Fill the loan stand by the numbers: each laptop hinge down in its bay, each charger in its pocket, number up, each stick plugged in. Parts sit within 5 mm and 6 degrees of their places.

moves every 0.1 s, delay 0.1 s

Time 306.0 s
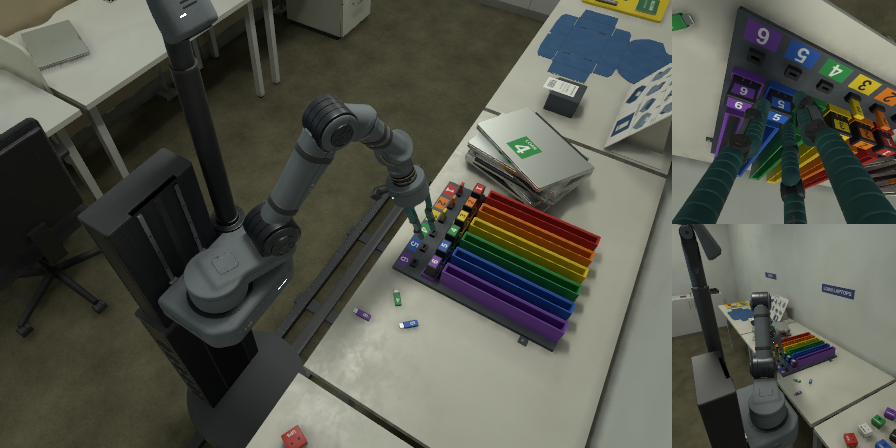C553 R560767445531595497450519584033e498657430

R489500474516505510500
R488501474516506510500
R488502475516505509500
R488504476516505509500
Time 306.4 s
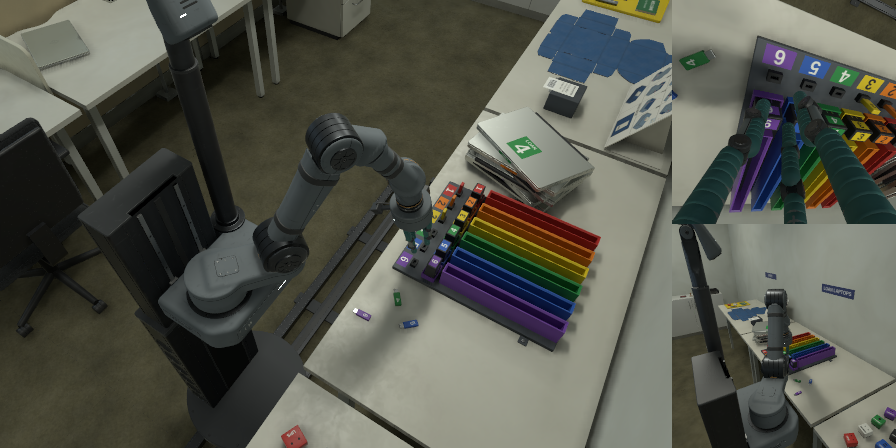C553 R555767435521597515456496590033e500654410

R489505476516505510500
R489507477517505510500
R489509477517505510500
R489510478517505509500
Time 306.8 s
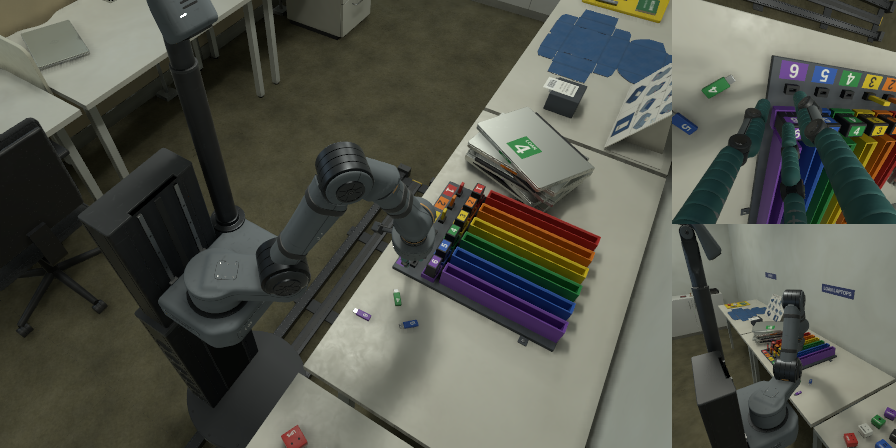C553 R550771423509592538467466588033e506656392

R489511480517505509500
R490513480517505509500
R491515480516505509500
R492516480516505509500
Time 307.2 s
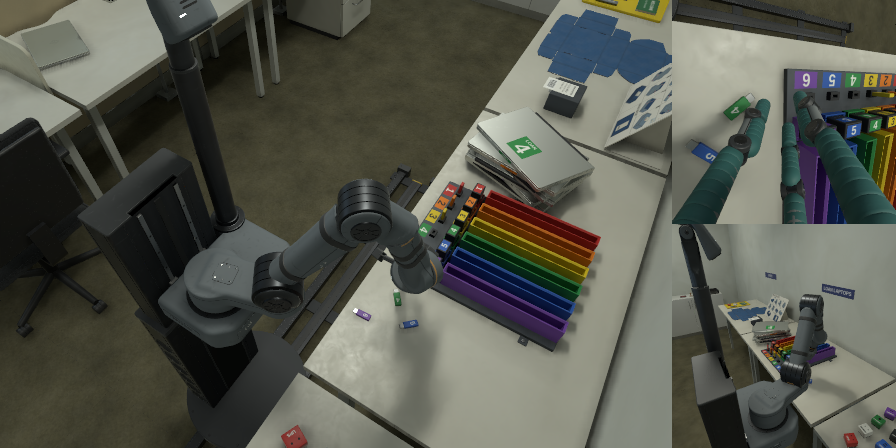C553 R546776416502582557478445581033e515663375

R492517481516505509500
R491519480516506509500
R491518481515506508500
R493514485512504506500
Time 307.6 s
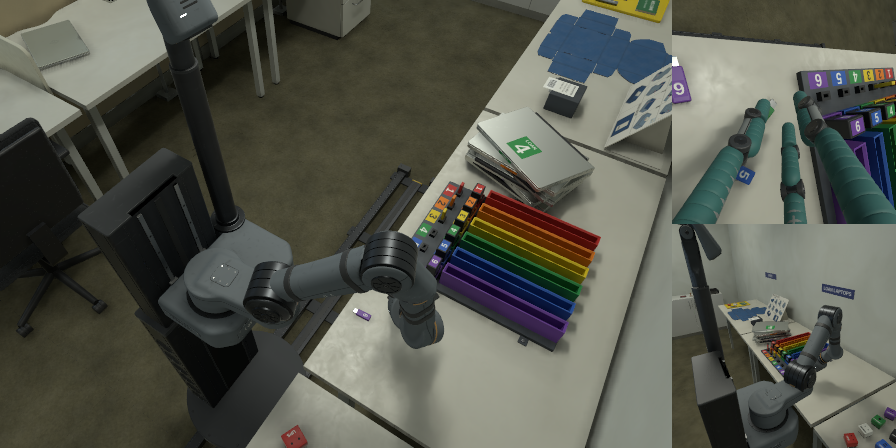C553 R542783407498566575493425566033e525679357

R495510490508503505500
R497506495504502503500
hold
hold
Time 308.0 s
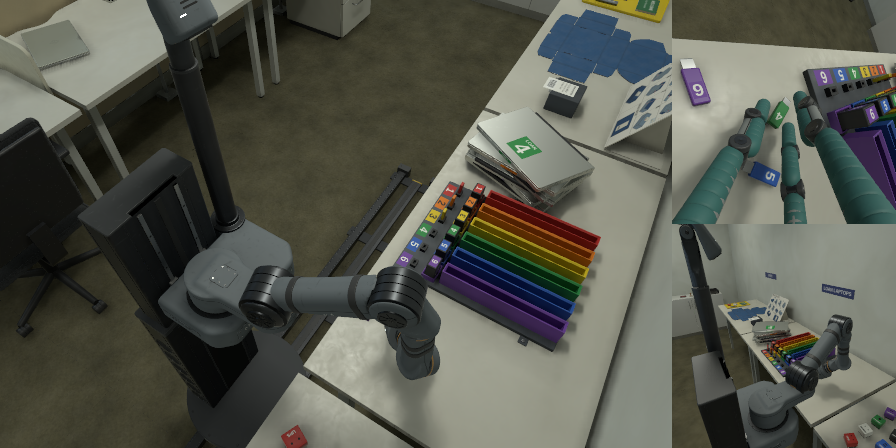C553 R541786404497560580499420560033e527685351

hold
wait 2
R500500501
hold
hold
